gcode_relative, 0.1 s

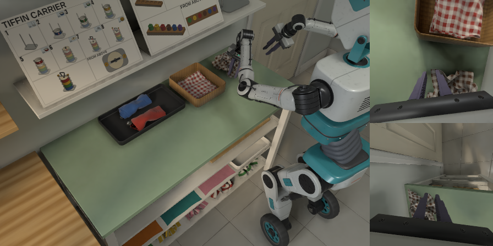R 612 -72 885, 47 17 -87, -88 1 -47, 24. L 604 150 808, 14 7 -99, 88 44 16, 30. Base. Camera -503 1054 1942, 59 -32 -74, -47 -88 0

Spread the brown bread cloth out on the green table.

T2 G91 G1 X2.3 Y0.8 Z-2.4 A-0.4 B0.7 C0.0 S29.6
